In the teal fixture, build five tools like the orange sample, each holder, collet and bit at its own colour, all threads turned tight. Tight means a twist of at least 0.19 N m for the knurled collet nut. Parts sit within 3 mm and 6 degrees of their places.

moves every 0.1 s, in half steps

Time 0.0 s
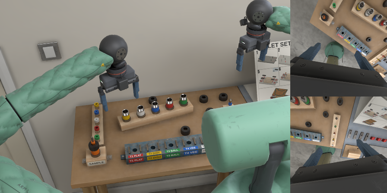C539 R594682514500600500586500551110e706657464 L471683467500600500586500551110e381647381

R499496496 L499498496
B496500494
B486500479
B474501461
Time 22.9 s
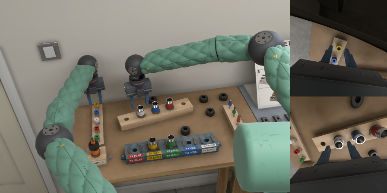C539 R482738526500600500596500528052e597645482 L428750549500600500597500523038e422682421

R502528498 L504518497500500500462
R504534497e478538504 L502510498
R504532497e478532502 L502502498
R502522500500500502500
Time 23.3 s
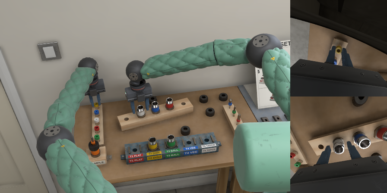C539 R482746526500600500596500528052e596648482 L428752549500600500597500523021e423684421

R502514500
R502506500
hold
hold
R504496497500500500460
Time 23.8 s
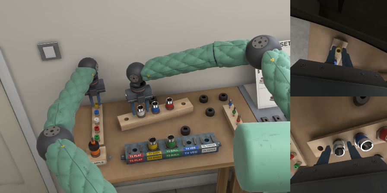C539 R482747526500600500596500528052e595649482 L428752549500600500597500523021e423684421

R504496497500500500460
R504496497500500500460
R502498498500500500467
hold
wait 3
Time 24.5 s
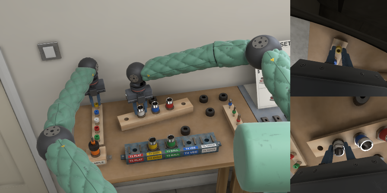C539 R482747526500600500596500528033e595649482 L428752549500600500597500523021e423684421

R502484498 L504482497
R502468498 L504466497
R504442499 L509446490500502500500
R508428497 L517436481
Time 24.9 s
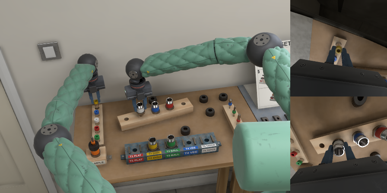C539 R482741526500600500596500528033e596647482 L429746548500600500598500522021e422681420

R520426488500502502500 L536432460500502500500
R536438476500504500500 L555438442500502500500
R560452462500506500500e546470498 L567454428500504500500
R579464450500506500500 L572466423
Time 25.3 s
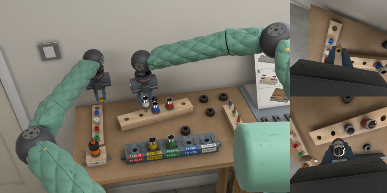C539 R491730520500600500597500525033e605638481 L440735536500600501598500520021e412675412

R594476444500508500500 L576474418498504500500
R596486441500508500500 L578478420
R598494441500508500500 L578482418498504498500
R596496441498506500500e578490493 L576486418e483500481
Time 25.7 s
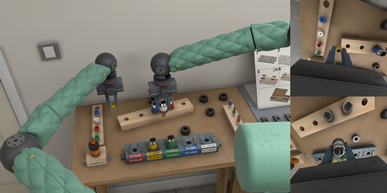C539 R510728508499600501598501519033e625631479 L455731520500600500598500518021e403674404

R595502440498506498500 L576486418500504498500
R595502440500508498500 L577486416
R597504439500508498500 L579486416498504500500
R596504441500508500500e579502485 L578486418
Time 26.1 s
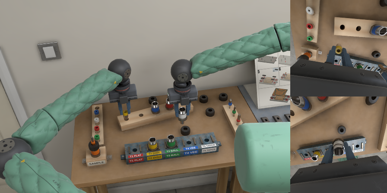C539 R529729496500600500599500514033e644627476 L470728503499600500599501515021e399672398

R595510440498508500500e578504483 L578488418498504500500
R590514442500506500500e572508482 L576490418
R583520448500506498500e564514485 L577494416500504498500
R564520459500504500500e549518490 L574496419
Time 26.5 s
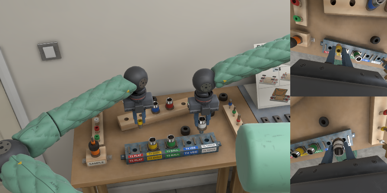C539 R547733485500600500600500510033e661627471 L485727486499600501599500513021e397671396

R540518473500504500500e524514496 L563502429
R522518484 L553508440498502500500
L534514460
L518514477
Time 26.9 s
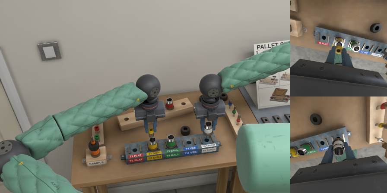C539 R551736483500600500600500509033e666628470 L495729476499600500599501512021e397672396

R500496498 L508508488
hold
hold
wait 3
R497494496 L498498498
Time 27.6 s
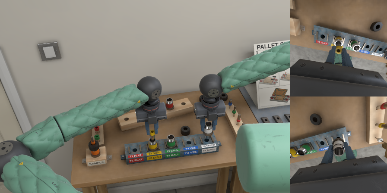C539 R551736483500600500600500509033e666628470 L495730475499600500599501512021e397673396

hold
hold
hold
R500498498 L498502498
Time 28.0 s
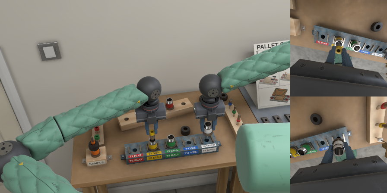C539 R551736482500600501600500509033e666628470 L495730475499600500599501512021e397673396

R500504498 L498510498
R500514498 L500520498
R500522498 L500526498
R500528498e491542518 L500530500e505518505
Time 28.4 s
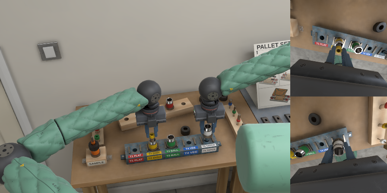C539 R551740483500600501600500509033e665630471 L495735476499600500599501512021e397675396

R500530498498502500500e499558520 L500528500502502498500e503516504
R502530498e497554519 L502522498
R500524498500500500500 L499514496
R499516496 L499506496
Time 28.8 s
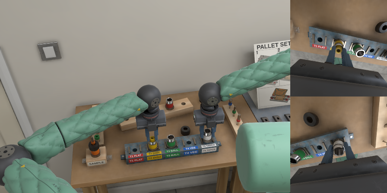C539 R551747483500600500600500508033e666638473 L495740476500600500599500511021e397677396

R499510496
hold
hold
hold
R500496498500500500519 L500496498500500500518
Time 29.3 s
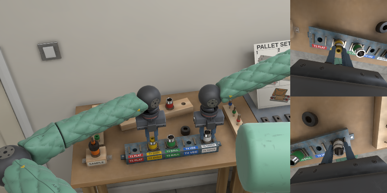C539 R551748483500600500600500508033e665639474 L495740476500600500599500511021e397677396

hold
hold
hold
hold
R500496498 L500494498
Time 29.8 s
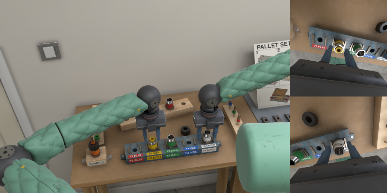C539 R551748483500600500600500508052e665639474 L495740476500600500599500511039e397677396

R502484498 L502484498
R500468498 L500472498
R500442498 L492462499
R496424499500498500500e498470490 L476458504
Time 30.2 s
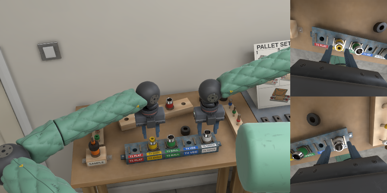C539 R551740483500600500600500508052e667637472 L494735476500600500599500511039e397675395

R484424511500496498500 L451468512
R468436528500496498500 L424482521
R445456548500494500500 L403500528500498500500
R428470565500492500500 L396510532
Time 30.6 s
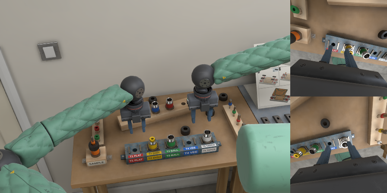C539 R543729490500600500599500512052e663631472 L478732481500600500599500512039e392674389

R419486572500492500500e408510532 L395516530
R419496574500492500500e404516532 L399518529500500502500e484508476
R419500574500492500500e402522531 L399518527e487508480
R423502572500492500500e404532530 L403518526e491510485
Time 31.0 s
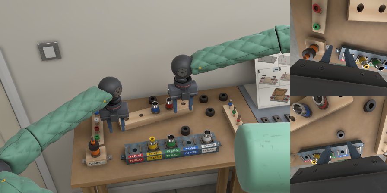C539 R526728506501600499598499518052e646632477 L457737487500600500599500512039e388675382

R423506572502492502500e401534527 L403524526
R419508574502492502500e399540525 L405526528
R421512576502492502500e394544522 L419532524
R425514573500492500500e395546517 L436532519
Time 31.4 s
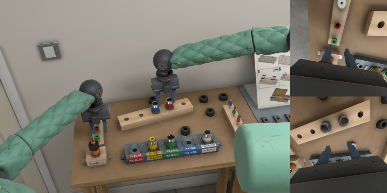C539 R509731521501600499597500523052e627638482 L438743493500600500599500512039e385678378

R436518563502494502500 L465528510
R447522549502494502500 L485518505
R471522531
R488520514 L502498500
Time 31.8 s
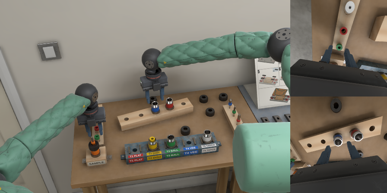C539 R499735531500600499596500527052e613644483 L435747494500600500599500512039e385680377

R497510505502498500500
hold
R502498500
hold
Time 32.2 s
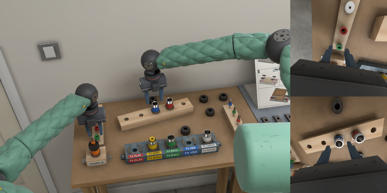C539 R499737531501600500596499528052e612645484 L434747494500600500599500512039e385680377

hold
hold
R506496499 L506496499
R508496499 L508494499
hold
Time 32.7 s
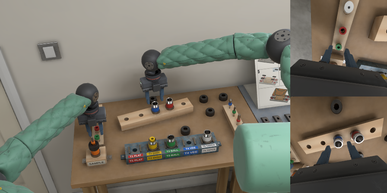C539 R500737531501600500596499528052e612645484 L435747494500600500599500512039e385680378

hold
hold
R500502498
R500510500500500502500
R500520500
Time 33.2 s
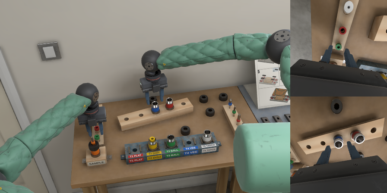C539 R499738531500600500596500528052e612646484 L435747494500600500599500512039e385680378

R502528500
R502532498
R502532498
R502524498
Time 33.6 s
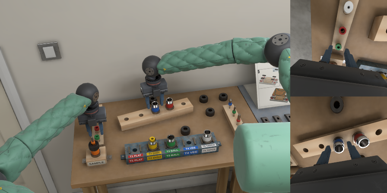C539 R499745531500600500596500528052e612650484 L435747494500600500599500512039e385680378

R504516497e478524504
R504504499500500502500e482518503
Re484518503
hold
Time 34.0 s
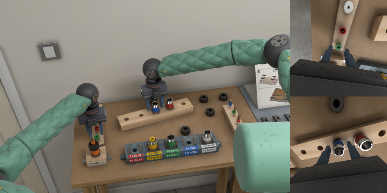C539 R499747531500600500596501528052e612651485 L435747494500600500599500512039e385679378

R502498498500500500460
R502498498500500500460
R502496498500500500460
R502496500500500500467
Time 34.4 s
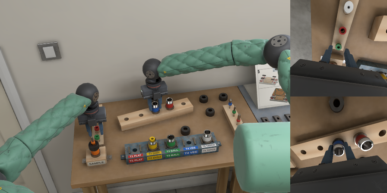C539 R499747531500600500596500528033e611651485 L435747494500600500599500512039e385679378

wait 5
R502494498
hold
hold
R502480498
R502464498
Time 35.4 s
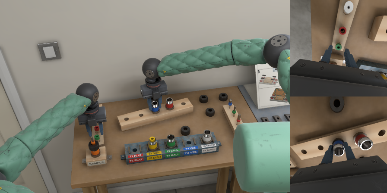C539 R499746531500600500596500528033e611651485 L435747494500600500599500512039e385679378

R504440497
R505428493500502502500e493476495
R515426481500504500500e505470493
R526434461500506500500
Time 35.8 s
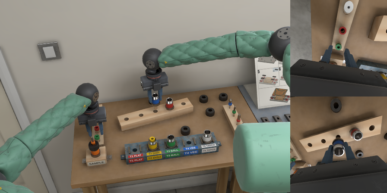C539 R501733529500600500597500526033e614643483 L435747494500600500599500512039e385679378

R544452436500508500500
R557468417500508500500
R565482406500510500500e559474490
R563492404500510500500e555480491
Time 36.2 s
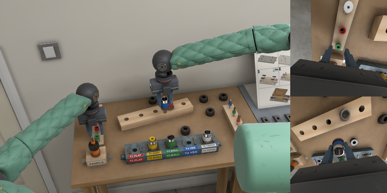C539 R512727512499600501598501520033e628635481 L435747494500600500599500512039e385680378

R565498402500510500500e555486491
R565504402498508500500e553492491
R565512402498510498500 L502498500
R562514409500510498500
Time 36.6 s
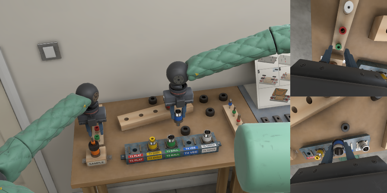C539 R524729493500600501599500513033e641630478 L435747494500600500599500512039e385680378

R557520415500508500500e537506494
R547524431498506500500e528510497
R529522457498504500500
R516520477500504500500
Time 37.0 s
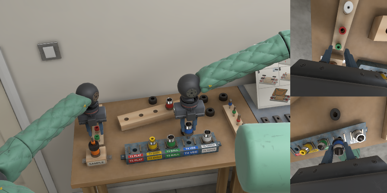C539 R532734481499600500600501509033e649630476 L435747494500600500599500512039e385680378

R507512491
hold
hold
hold
R504500497 L502506498
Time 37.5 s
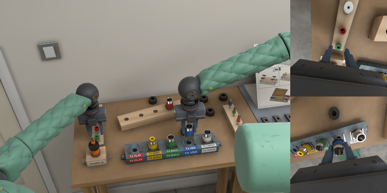C539 R532736480500600500600500508033e649631476 L435747494500600500599500512039e385680378

R506506499 L502516498
R504516499 L502522498
R502522500 L502518500500500500462
R502528498 L502512500
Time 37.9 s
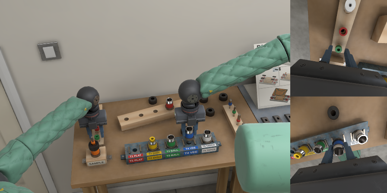C539 R532740480500600500600500508033e649633477 L435752494500600500599500512039e385682378

R504530497e484524511
R504528497e486524511
R502524500500498500500e486524511
R502518500e485520509
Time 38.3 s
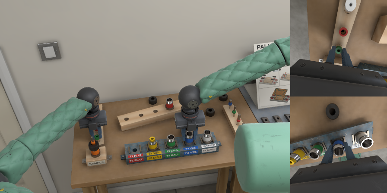C539 R532747480500600500600500509033e647636478 L435752494500600500599500512021e385682378

R502510498e489518508
R502502498e491512506
Re491510506
hold
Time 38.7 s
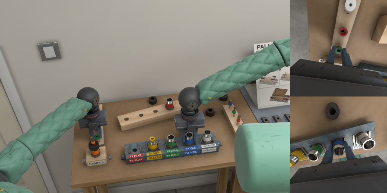C539 R532748480500600500600500509033e646637479 L435752494500600500599500512021e385682378

hold
hold
hold
R504498499500500500519 L502480498
L504464497
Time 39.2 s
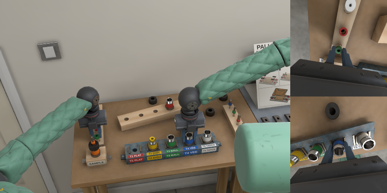C539 R532748480500600500600500509034e646637479 L435750494500600500599500512021e385682378

L514442498
R502496498 L529432493
L557432488
R502494498 L582438482498500500500
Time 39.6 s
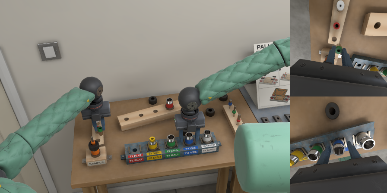C539 R532748480500600500600500509052e647637479 L443738493500600500599500512021e385677379

R502486500 L602452479e523484541
R502470500 L610462478e526488544
R504446499 L612472477e528494548
R508428499 L614478477
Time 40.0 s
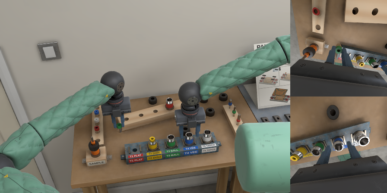C539 R533740480500600500600500509052e648634477 L465731488500600500599501512021e389673385

R523428502 L614480477
R541440505500500500480e544488483 L611480475
R571456512e569494476 L613480475e542496556
R594470517e586504471 L612484477e544494558
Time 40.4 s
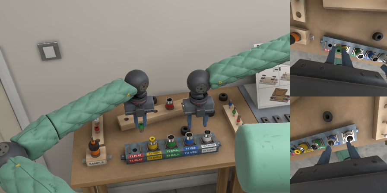C539 R543729482500600500600500509038e658629473 L487728483500600500599500512021e396672395

R611482520500498500500e600514467 L616486477
R610494518e596522466 L610490478
R609500518e595528464 L598498478
R607504519e589532463 L578506483
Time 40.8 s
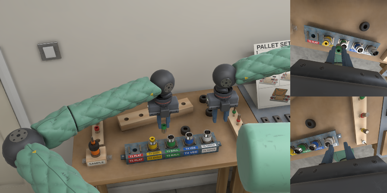C539 R566728486499600500599501510032e681632464 L509727479499600499599501512021e405670406

R602508517500498498500 L549512488
R600514518e589566463 L525514492
R592520515 L507508495
R573524512500498500500
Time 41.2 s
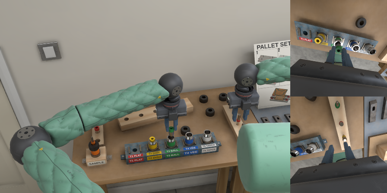C539 R586732490500600500599500511032e701643455 L514730478500600499599500512021e409672409

R543522505
R520520501
hold
hold
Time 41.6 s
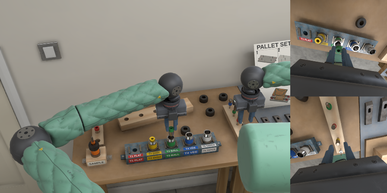C539 R590736491500600500599501512032e706647451 L514730478500600499599500512021e409672409

hold
R500498498
hold
hold
R497496496 L497498496
